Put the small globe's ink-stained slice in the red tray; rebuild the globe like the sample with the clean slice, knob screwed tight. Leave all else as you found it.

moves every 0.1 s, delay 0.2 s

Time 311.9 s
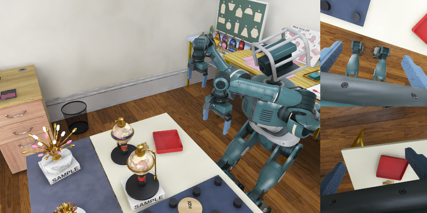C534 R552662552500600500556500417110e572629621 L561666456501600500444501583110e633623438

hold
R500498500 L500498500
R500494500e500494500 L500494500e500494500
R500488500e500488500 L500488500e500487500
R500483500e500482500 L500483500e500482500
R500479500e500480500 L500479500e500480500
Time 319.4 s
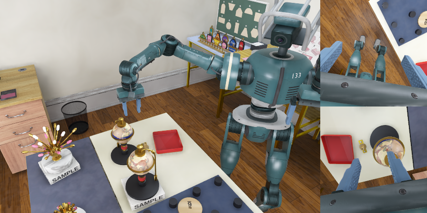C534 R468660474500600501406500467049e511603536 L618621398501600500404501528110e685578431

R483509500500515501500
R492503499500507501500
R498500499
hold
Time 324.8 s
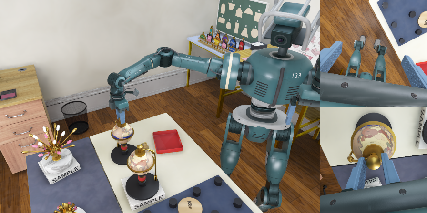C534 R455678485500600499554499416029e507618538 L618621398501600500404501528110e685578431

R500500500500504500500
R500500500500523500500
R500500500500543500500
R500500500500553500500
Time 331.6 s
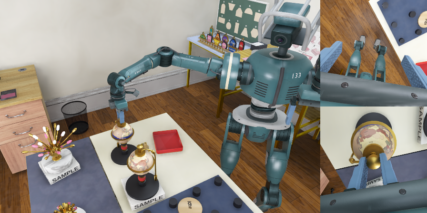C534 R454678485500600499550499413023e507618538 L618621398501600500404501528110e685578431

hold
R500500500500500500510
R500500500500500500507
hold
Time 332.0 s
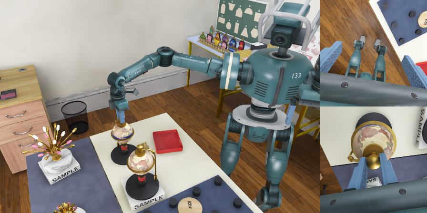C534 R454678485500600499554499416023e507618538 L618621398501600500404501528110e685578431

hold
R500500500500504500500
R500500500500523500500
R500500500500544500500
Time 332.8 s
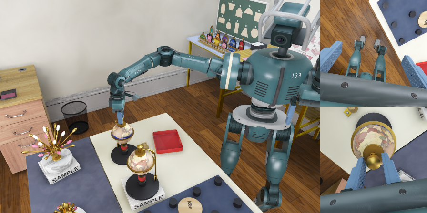C534 R455678485500600500492500400030e507617538 L619621398501600500404501528110e685578431

R500500500500554500500
R500500500500554500500
R500500500500554500500
R500500500500554500500
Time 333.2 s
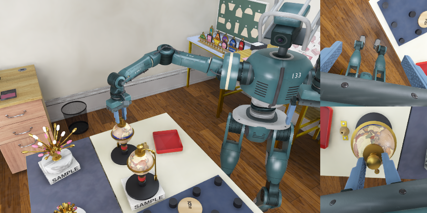C534 R455678485500600500428500430030e508615537 L618621398501600500404501528110e685578431

R500500500500554500500
R500500500500554500500
R500500500500554501500
R500500500500554500500
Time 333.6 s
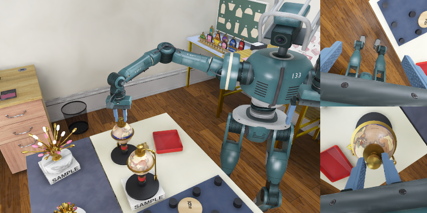C534 R455678485501600499401501515030e508612536 L618621398501600500404501528110e685578431

R500499500500554500500
R500500500500554500500
R500500500500554500500
R500500500500555500500
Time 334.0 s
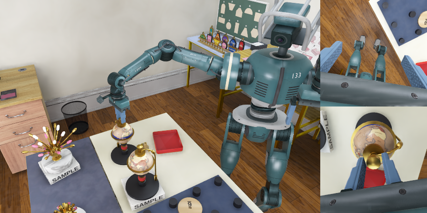C534 R455678485500600499444501583030e509608535 L618621398501600500404501528110e685578431

R500500500500554500500
R500500500500554500500
R500500500500554500500
R500500500500553500500
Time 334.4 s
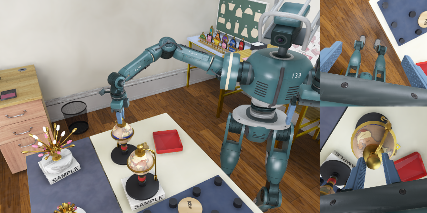C534 R455678485500600499523501597030e509604533 L619621398501600500404501528110e685578431

R500499500500554500500
R500500500500554500500
R500500500500554500500
R500500500500554500500
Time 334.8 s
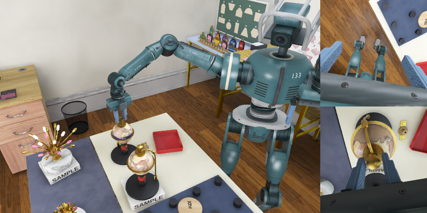C534 R455678485500600499581500558030e511600529 L618621398501600500404501528110e685578431

R500500500500554500500
R500499500500550500500
R500499500500531500500
R500500500500511500500
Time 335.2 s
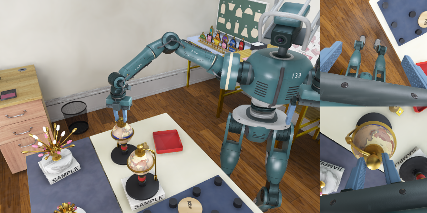C534 R455678485500600499596500471030e512595524 L618621398501600500404501528110e685578431

hold
R500500500500500500494
hold
R500500500500499500494
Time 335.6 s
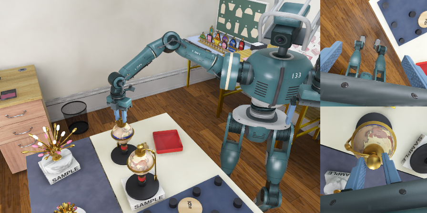C534 R455678485500600500588500453030e513594522 L618621398501600500404501528110e685578431

hold
R500500500500496500500
R500500500500478500494
R500500500500457500500
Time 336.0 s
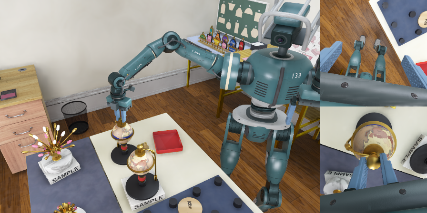C534 R455678485500600500589500455023e513594522 L618621398501600500404501528110e685578431

R500500500500447500500
R500500500500446500500
R500500500500446500500
R500500500500447500500
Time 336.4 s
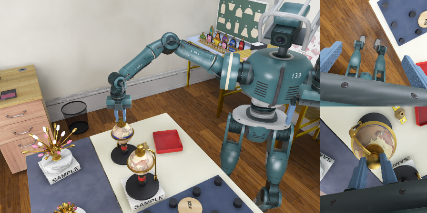C534 R455678485500600499599500517023e512597526 L618621398501600500404501528110e685578431

R500500500500447500500
R500500500500446500500
R500500500501445500500
R500500500501446500500
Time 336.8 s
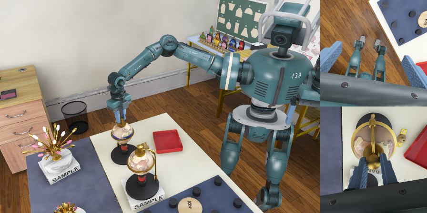C534 R455678485500600499555501583023e510601530 L618621398501600500404501528110e685578431

R500500500500446500500
R500500500500446500500
R500500500501446500500
R500500500501446500500
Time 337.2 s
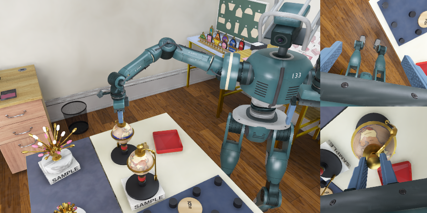C534 R454678485500600499476501597023e509605534 L618621398501600500404501528110e685578431

R500500500500447500500
R500501500500446500500
R500501500500446500500
R500501500500446500500
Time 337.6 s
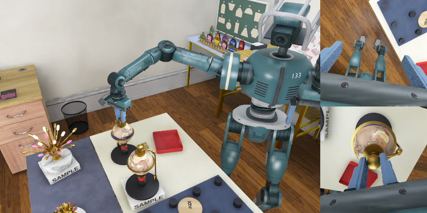C534 R454678485500600499413501549023e509609535 L619621398501600500404501528110e685578431

R500501500500446500500
R500501500500446500500
R500501500500445500500
R500501500500446500500
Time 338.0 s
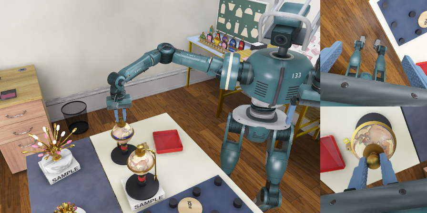C534 R455678485500600499405500469023e508613537 L619621398501600500404501528110e685578431

R500501500500446500500
R500501500500446500500
R500501500500446500500
R500501500500446500500
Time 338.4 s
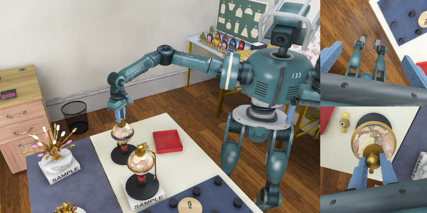C534 R455678485500600499458500409023e508616538 L619621398501600500404501528110e685578431

R500501500500446500500
R500501500500450500500
R500501500500469500500
R500501500500488500500
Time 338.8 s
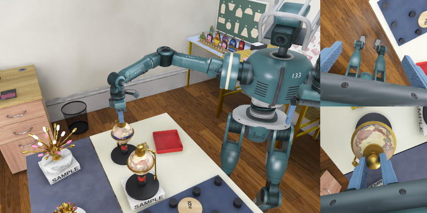C534 R455678485500600499528499404023e507618538 L619621398501600500404501528110e685578431

hold
hold
R500501500500501500510
R500501500500501500507
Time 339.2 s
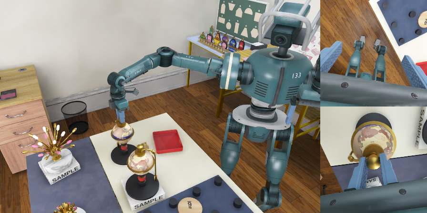C534 R455678485500600500554499416023e507618538 L619621398501600500404501528110e685578431

hold
hold
R500499500500504500500
R500499500500523500500
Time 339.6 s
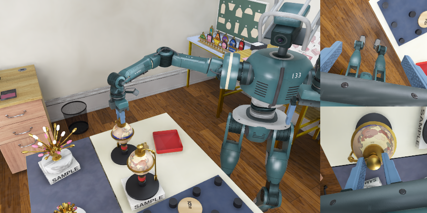C534 R455678485501600500553499415030e507618538 L618621398501600500404501528110e685578431

R500500500500543500500
R500500500500552500500
R500500500500554500500
R500500500500554500500
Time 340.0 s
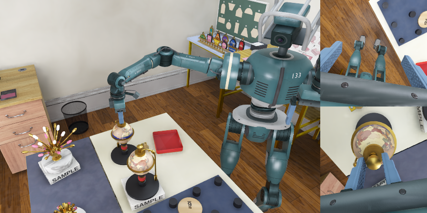C534 R455678485501600500522499403030e507617538 L619621398501600500404501528110e685578431

R500500500500554500500
R500500500500554500500
R500500500500554500500
R500499500500554500500
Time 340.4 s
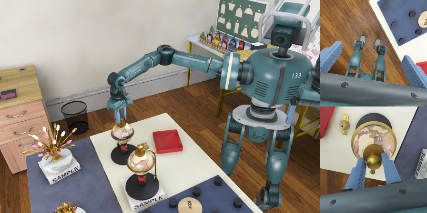C534 R455678485501600499436500423030e508615538 L619621398501600500404501528110e685578431

R499499500500553501500
R500500500500554500500
R500500500500554500500
R500500500500554500500
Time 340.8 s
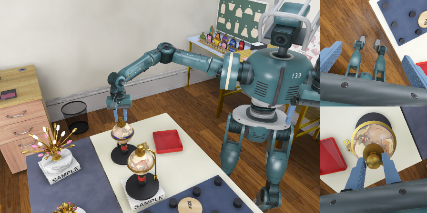C534 R455678485500600499400500495030e508613537 L619621398501600500404501528110e685578431

R500500499500554500500
R500500500500554500500
R500500500500554500500
R500500500500554500500
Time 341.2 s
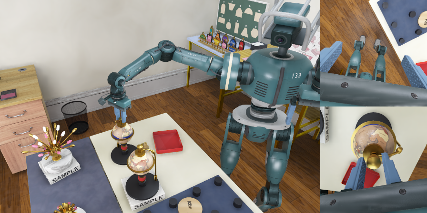C534 R455678485500600499421501562030e509609535 L619621398501600500404501528110e685578431

R499500500500554500500
R500500500500554500500
R500500500500554500500
R500500500500554500500
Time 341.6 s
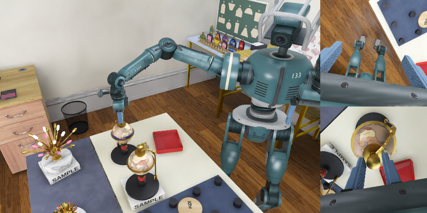C534 R454678485500600499502501600030e509606533 L619621398501600500404501528110e685578431

R500500500500554500500
R500499500500554500500
R500499500500553500500
R500500500500553500500
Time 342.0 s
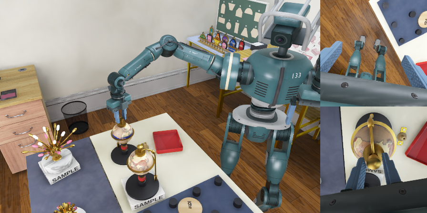C534 R455678485500600499575500566030e510601530 L618621398501600500404501528110e685578431

R500500500500554500500
R500500500500554500500
R500500500500551500500
R500500500500531500500
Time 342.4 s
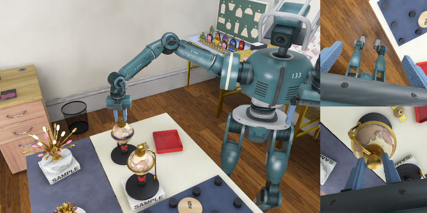C534 R455678485500600499600500490030e512597526 L618621398501600500404501528110e685578431

R500500500500510500500
hold
R500500500500500500494
hold
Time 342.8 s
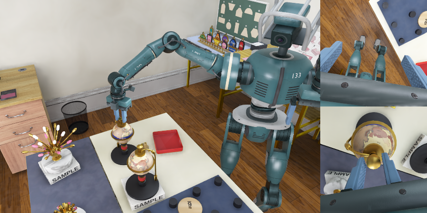C534 R455678485500600500589500454030e513594522 L618621398501600500404501528110e685578431

hold
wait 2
R500500500500500500494
hold
R500500500500500500494
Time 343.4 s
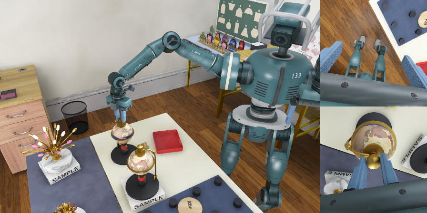C534 R455678485500600500589500454024e513594522 L618621398501600500404501528110e685578431

R500500500500496500500
R500500500500477500500
R500500500500457500500
R500500500500448500500
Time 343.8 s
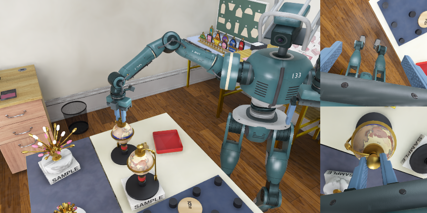C534 R455678485500600500590500456023e513594522 L619621398501600500404501528110e685578431

R500500500500446500500
R500500500500446500500
R500500500500446500500
R500499500500446500500
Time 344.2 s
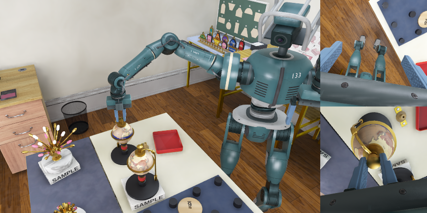C534 R455678485500600499596500527023e511598527 L619621398501600500404501528110e685578431

R500499500500446500500
R500499500500446500500
R500499500501446500500
R500499500501446500500
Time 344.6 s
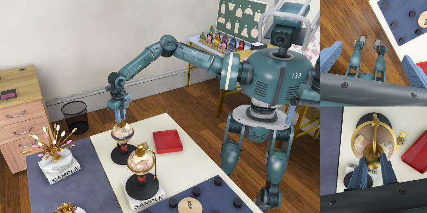C534 R455678485500600499555501583023e510602531 L618621398501600500404501528110e685578431

R500499500500446500500
R500499500500446500500
R500499500500446500500
R500499500500447500500
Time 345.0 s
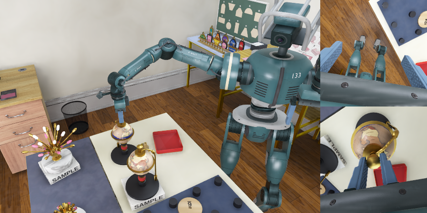C534 R455678485500600499476501597023e509607534 L618621398501600500404501528110e685578431

R500499500500446500500
R500499500500446500500
R500499500500446500500
R500499500500446500500
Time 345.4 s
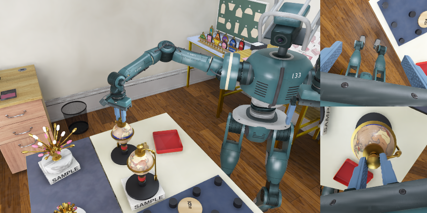C534 R455678485500600499408501539023e508610536 L618621398501600500404501528110e685578431

R500498500500446500500
R500498500500446500500
R500498500500446500500
R501498500500446500500
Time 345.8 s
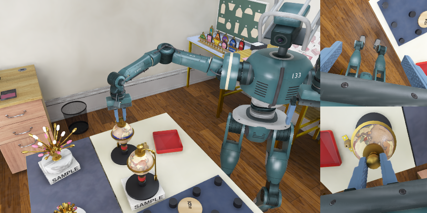C534 R454678485501600499409500460023e508614537 L618621398501600500404501528110e685578431

R501498500500446500500
R501498500500446500500
R501498500500445500500
R501498500500445500500
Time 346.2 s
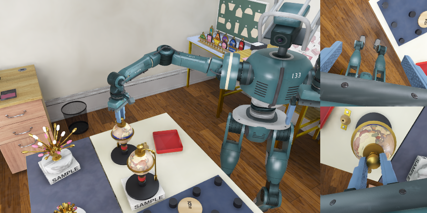C534 R454678485500600499467500406023e508616538 L618621398501600500404501528110e685578431

R501498500500450500500
R501498500500469500500
R501498500500489500500
hold
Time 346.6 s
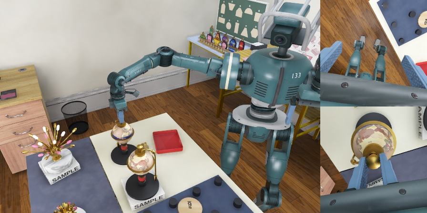C534 R454678485500600500545499411023e507618538 L618621398501600500404501528110e685578431

hold
R501498500500500500510
R501498500500500500507
hold
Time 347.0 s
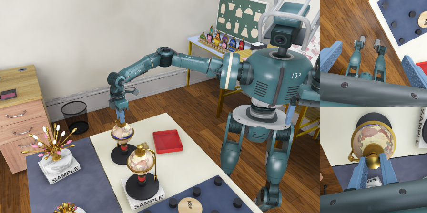C534 R454678485500600500554499416023e507618538 L618621398501600500404501528110e685578431

hold
R499501500500512500500
R500501500500534500500
R500500500500549500500
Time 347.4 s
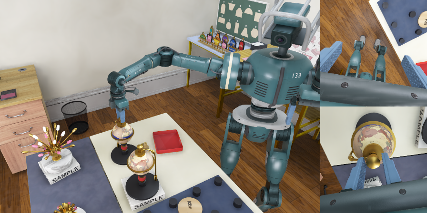C534 R455677485500600499551499414030e507618538 L618621398501600500404501528110e685578431

R500500500500554500500
R500500500500554500500
R500500501500554500500
R500500500500554500500
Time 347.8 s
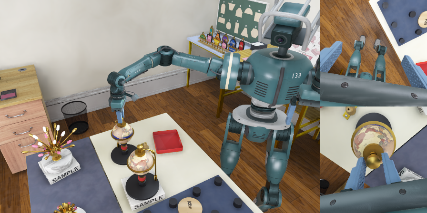C534 R455677485500600500482500402030e507617538 L619621398501600500404501528110e685578431

R500500500500554500500
R500500500500555500500
R500500500500554500500
R500501500500554500500
